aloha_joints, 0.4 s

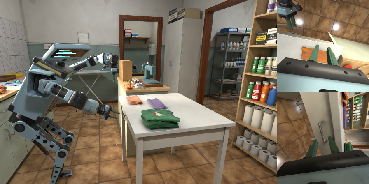R joints 109 42 -118 115 -10 -71 23, 587 -185 770, 92 4 -38, 38 1 93, 36. L joints 146 11 -102 68 -65 93 56, 580 53 1028, 1 -1 -100, -2 100 -1, 27. Torso joints 341. Base. Camera 507 -1433 1291, 20 95 -25, 98 -20 1
[2.553, 0.195, -1.774, 1.179, -1.139, 1.621, 0.978, 0.24, 1.901, 0.730, -2.051, 2.010, -0.179, -1.247, 0.402, 0.33, 0.341, 0.000, 0.000, 0.000]

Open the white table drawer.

[2.553, 0.195, -1.774, 1.179, -1.139, 1.621, 0.977, 0.24, 1.890, 0.707, -2.037, 1.930, -0.176, -1.193, 0.407, 0.33, 0.341, 0.000, 0.000, 0.000]
